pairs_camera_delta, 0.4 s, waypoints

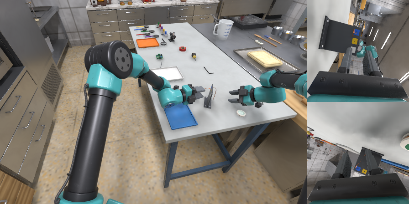R 441 -28 847, -58 6 81, -25 94 -25, 37. L 249 -52 800, 95 -19 25, 1 -76 -65, 29. Camera 625, 0 -72 -70

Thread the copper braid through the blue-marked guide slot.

R: position x=+0 y=-6 z=-63 rotation rx=-0.1 ry=+0.0 rz=+0.0 grip=+3 | L: position x=-16 y=-8 z=-18 rotation rx=-12.5 ry=-3.8 rz=+2.3 grip=+11
